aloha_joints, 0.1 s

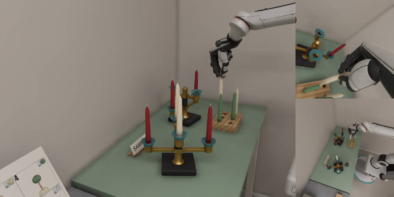R joints 9 -8 110 -47 54 20, 568 -166 275, -5 -20 -98, 85 -52 6, 5, tips 22 53 176, 34 77 178, 9 81 178, -14 60 80, -31 60 72. Torso joints 368. Base. Camera 112 1088 627, 55 -76 -34, -82 -58 -3
[0.159, -0.134, 1.916, -0.817, 0.949, 0.356, 0.03, 0.022, 0.053, 0.176, 0.034, 0.077, 0.178, 0.009, 0.081, 0.178, -0.014, 0.060, 0.080, -0.031, 0.060, 0.072, 0.368, 0.000, 0.000, 0.000]

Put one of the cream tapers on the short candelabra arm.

[0.095, -0.064, 1.745, -0.883, 1.111, 0.322, 0.00, 0.023, 0.067, 0.172, 0.033, 0.071, 0.176, 0.008, 0.073, 0.175, -0.014, 0.060, 0.079, -0.031, 0.060, 0.072, 0.368, 0.000, 0.000, 0.000]
